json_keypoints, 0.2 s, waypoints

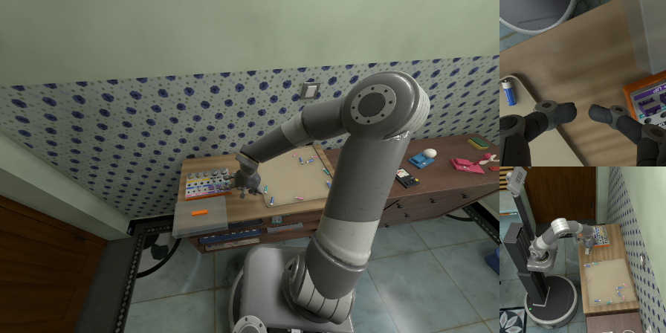R 437 206 927, 8 5 -100, 21 97 7, 14, tips 0 -20 158, 30 125 157, 0 18 160, -30 125 157. Base. Camera 15 162 1652, 62 4 -78, 7 -100 0
{"arm": {"points": [428.1, 199.8, 1046.4, 433.8, 189.7, 925.7, 441.0, 222.8, 928.1], "thumb": [0.0, -19.7, 157.9], "index": [30.3, 124.7, 157.0], "middle": [0.0, 17.6, 159.8], "ring": [-30.3, 124.7, 157.0]}, "base": [0.0, 0.0, 0.000]}

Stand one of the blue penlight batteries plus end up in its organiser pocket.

{"arm": {"points": [430.1, 144.8, 1039.3, 433.7, 136.9, 918.4, 440.4, 169.8, 921.2], "thumb": [0.0, -19.4, 158.0], "index": [30.3, 124.8, 157.3], "middle": [0.0, 17.7, 159.7], "ring": [-30.3, 124.9, 157.3]}, "base": [0.1, 0.0, 0.000]}
